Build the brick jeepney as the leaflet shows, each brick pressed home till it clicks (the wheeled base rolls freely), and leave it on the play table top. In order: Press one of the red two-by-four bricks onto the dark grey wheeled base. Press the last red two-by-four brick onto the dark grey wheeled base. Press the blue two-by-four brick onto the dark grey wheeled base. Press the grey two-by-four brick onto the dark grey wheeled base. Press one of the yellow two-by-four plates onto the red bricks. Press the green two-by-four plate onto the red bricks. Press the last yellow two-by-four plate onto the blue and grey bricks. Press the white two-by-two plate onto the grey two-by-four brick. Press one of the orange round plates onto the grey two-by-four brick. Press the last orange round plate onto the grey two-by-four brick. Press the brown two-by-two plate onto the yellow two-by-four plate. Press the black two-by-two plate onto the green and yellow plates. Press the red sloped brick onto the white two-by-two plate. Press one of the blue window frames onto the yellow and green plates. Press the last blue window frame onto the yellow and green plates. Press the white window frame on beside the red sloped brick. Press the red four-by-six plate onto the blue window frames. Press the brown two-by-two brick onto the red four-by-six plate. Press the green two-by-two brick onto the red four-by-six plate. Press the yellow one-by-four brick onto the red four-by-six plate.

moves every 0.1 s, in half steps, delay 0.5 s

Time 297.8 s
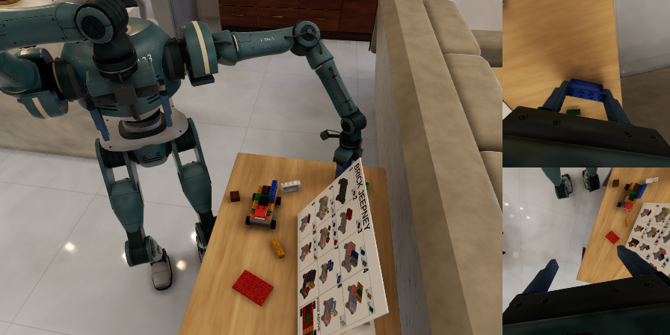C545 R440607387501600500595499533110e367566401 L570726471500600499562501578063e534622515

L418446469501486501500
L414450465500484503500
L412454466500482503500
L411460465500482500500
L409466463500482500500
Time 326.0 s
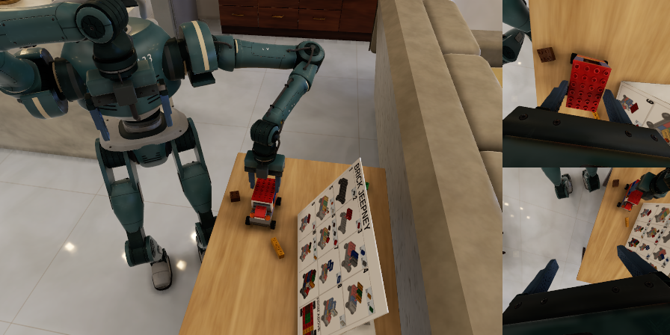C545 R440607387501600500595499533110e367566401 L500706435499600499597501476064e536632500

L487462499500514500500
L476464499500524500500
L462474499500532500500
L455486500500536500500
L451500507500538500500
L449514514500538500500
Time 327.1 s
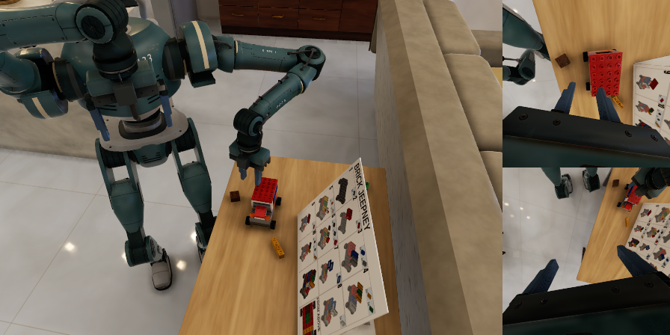C545 R440607387501600500595499533110e367566401 L487698437499600499581500441039e536634494

L482548524500536500500
L487548521500536500500
L492548517501538499500
L494540511501536499500
L496532507500534500500e500504492
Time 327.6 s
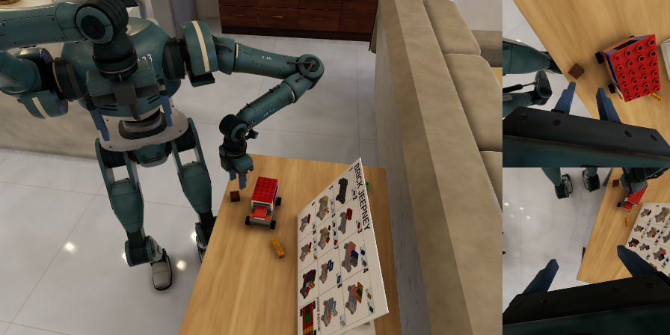C545 R440607387501600500595499533110e367566401 L478709444499600499555500416039e535640493

L497524503500528500500e500502492
L500516500500520500500
L499508501
hold
hold
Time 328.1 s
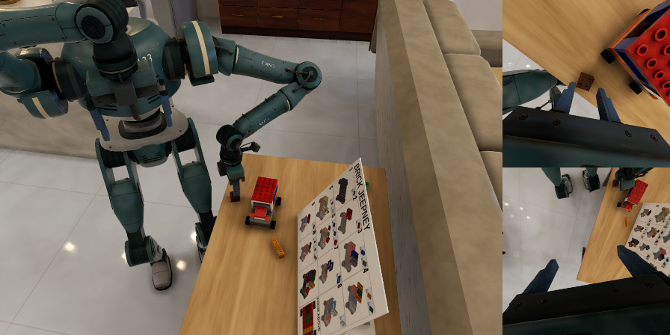C545 R440607387501600500595499533110e367566401 L475720448498600499524500403039e534644492

L500500500500500500500
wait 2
L500508500500500500490
L500516500
L500516500
L499512499
hold
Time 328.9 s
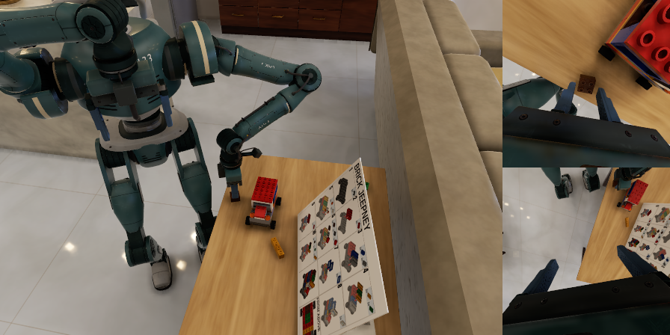C545 R440607387501600500595499533110e367566401 L475722448498600499515500401039e534645491

L500502500
L500500500500500500470
hold
hold
hold
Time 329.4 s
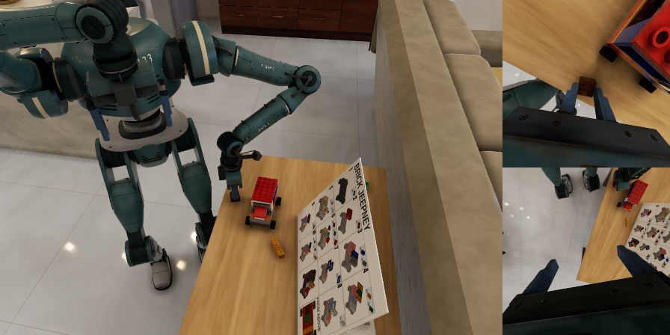C545 R440607387501600500595499533110e367566401 L475726448498600499515500401029e533646490

hold
hold
L503480500
L507458496500502500500
L513436487500506500500
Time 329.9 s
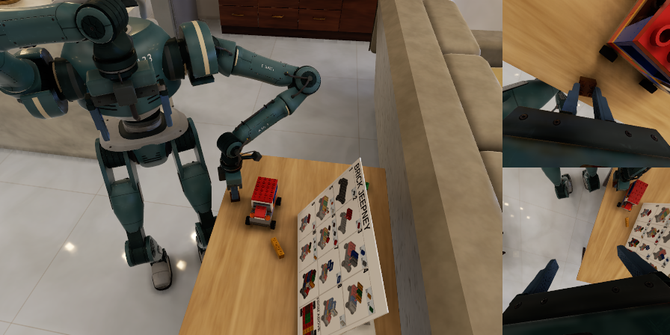C545 R440607387501600500595499533110e367566401 L475726448498600499515500401024e533646490

L521420482500510500500
L531412477500514500500
L538414476500520500500
L547416476500522500500
L554424483501524499500
L562440491501524499500
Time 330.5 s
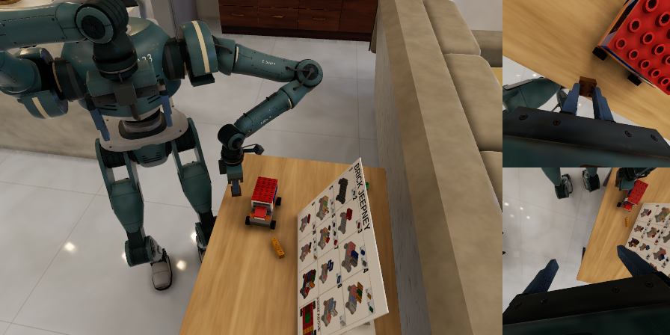C545 R440607387501600500595499533110e367566401 L478712446498600499510499401024e535640493

L566458501500524500500
L561494510500520500500
L545528514500516500500
L525540508500512500500
L511534503
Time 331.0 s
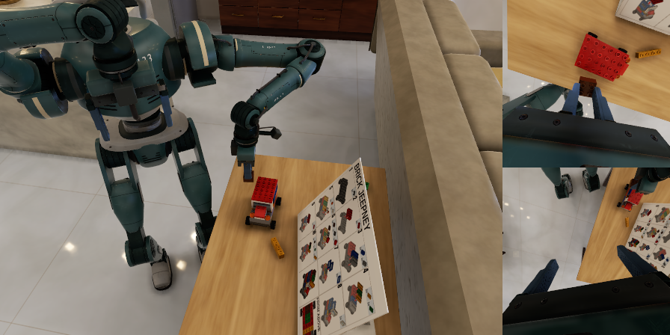C545 R440607387501600500595499533110e367566401 L492692441499600499489499401024e537628501

L504518501500502500500
hold
hold
hold
hold
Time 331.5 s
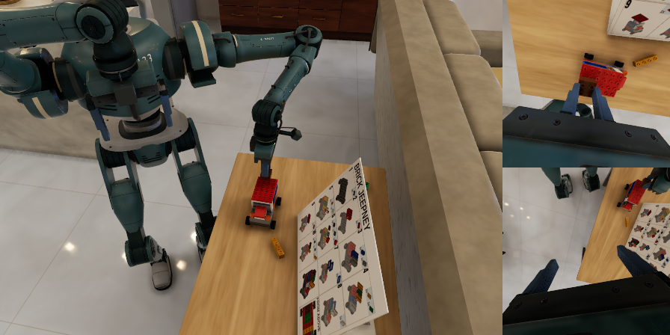C545 R440607387501600500595499533110e367566401 L502696443499600499476499403024e535624509

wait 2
L501506499
L501512499
L501512499
L500508500
L497506500
L497508500
L499512501
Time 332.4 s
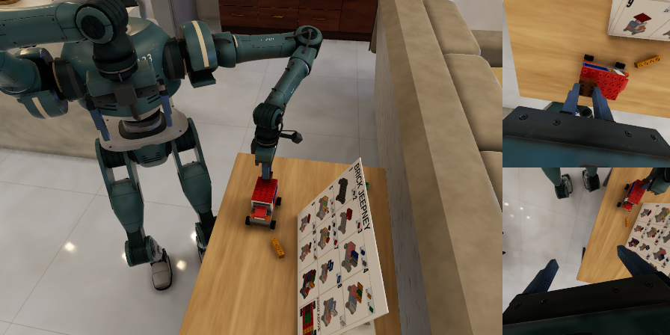C545 R440607387501600500595499533110e367566401 L502698443499600499476499403024e535625508

L501518501
L501524504501500499500
L503526506
L504528507
L503526506
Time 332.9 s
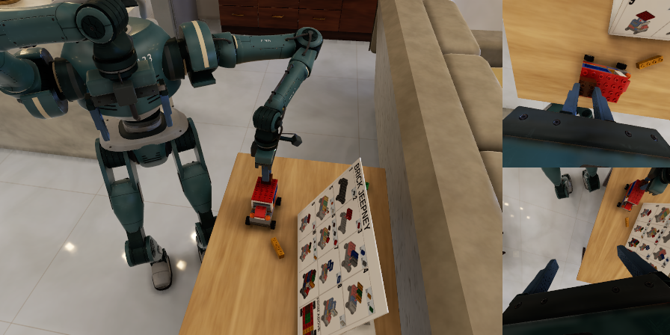C545 R440607387501600500595499533110e367566401 L502700443499600499476499403024e536625508

L501514504
L501504501
L500500500
hold
hold
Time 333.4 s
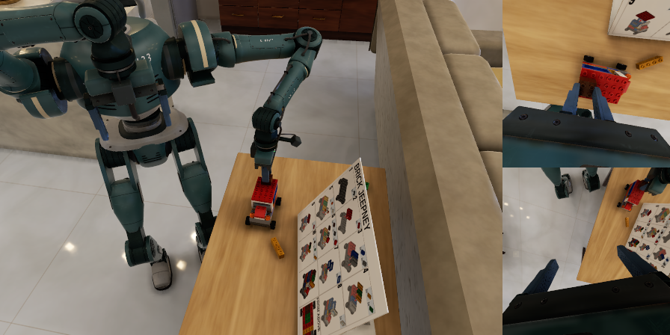C545 R439607387501600500595499533110e367566401 L502701443500600499476498403024e536625508

hold
L500500500500500500510
L500500500500500500508
hold
hold
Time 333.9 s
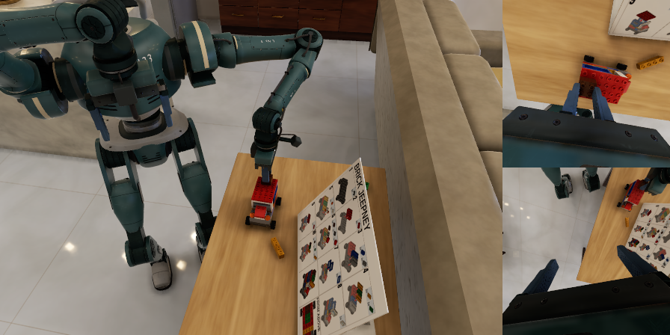C545 R440607387501600500595499533110e367566401 L502701443499600499476499403024e536626508

hold
hold
L506488503500498500500
L516478504500492500507
L538478513500480500500
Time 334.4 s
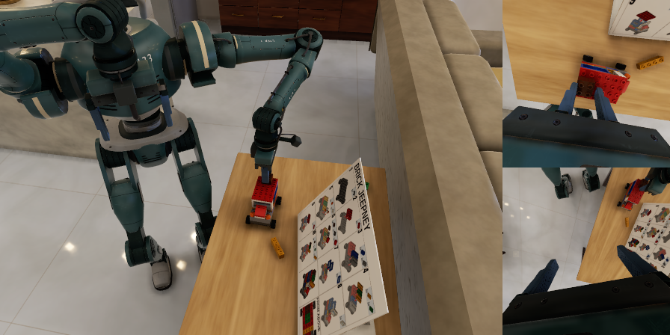C545 R440607387501600500595499533110e367566401 L502701443499600499476499403032e536625508

L562484523500468500500
L578492527500462500500
L586500527500462500500
L586506524500464500500e487484533
L589512524500464500500e490494524
L589514521500462500500
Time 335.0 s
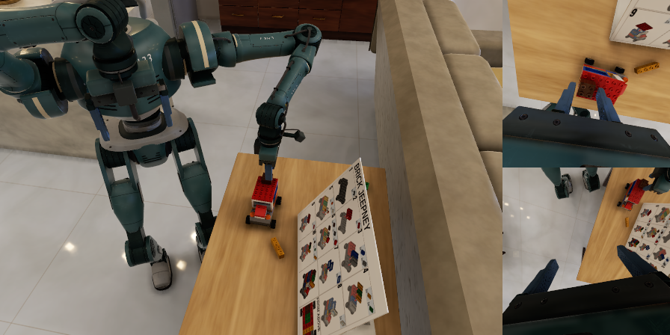C545 R440607387501600500595499533110e367566401 L508697445500600499486499401039e534621514

L588516517500462500500
L588520517500462500500
L586522513500464500500
L586526510500464500500
L586528507500464500500
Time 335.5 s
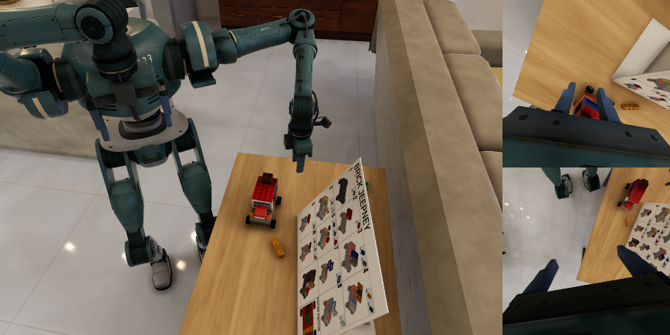C545 R440607387501600500595499533110e367566401 L532698452499600499522499402039e531616523

L586532504501462499500
L585534500500462497500
L582540497499464499500
L578544498499464499500
L569548498501462499500
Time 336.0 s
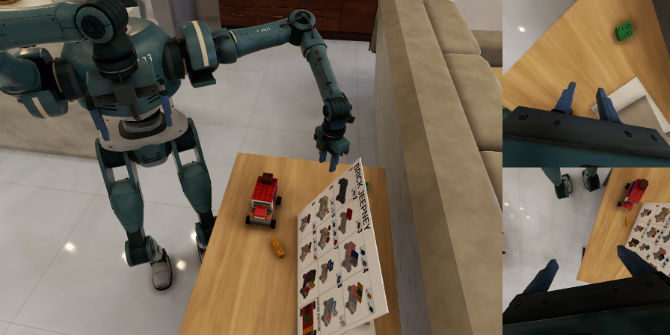C545 R440607387501600500595499533110e367566401 L556704456499600499555500416039e532619519

L557548497501462499500
L537540497500468497500
L520528500499476499500
L508514500500486500500
hold
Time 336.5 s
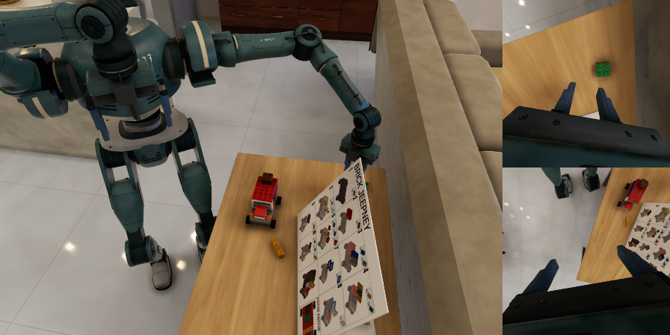C545 R440607387501600500595499533110e367566401 L579715456500600499580500441039e536627506

L500500500
hold
hold
hold
L500510500500500500490
